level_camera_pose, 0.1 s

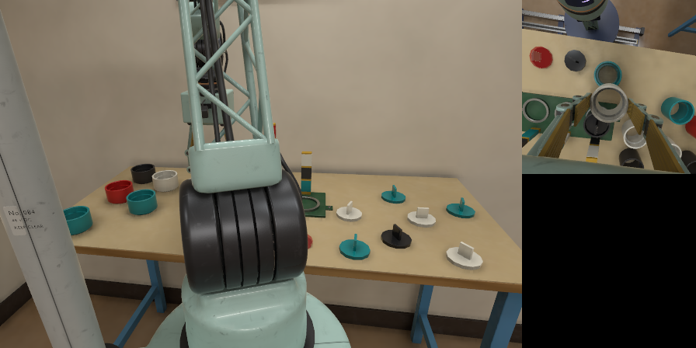R -148 371 855, -3 100 -1, -98 -2 18, 88. Base. Camera 1289, -1 39 92, 100 3 0
R463593464497600499402498518088 B500500500

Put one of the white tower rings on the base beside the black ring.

R477593468500600500402500518079
